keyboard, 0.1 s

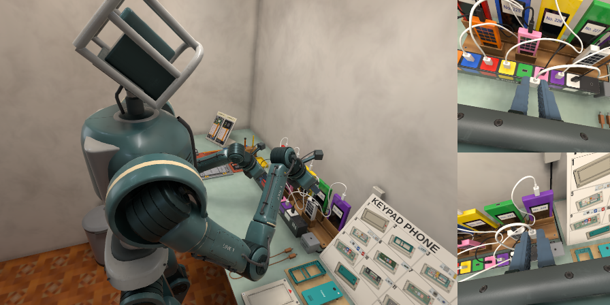R 310 531 674, 66 72 21, 31 -1 -95, 11. L 182 618 848, 67 71 23, 31 0 -95, 15. Base. Camera 1584, 1 51 86, 100 -3 0

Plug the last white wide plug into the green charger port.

R> d11 f1 w24 x10 L> d4 f15 w6 x14
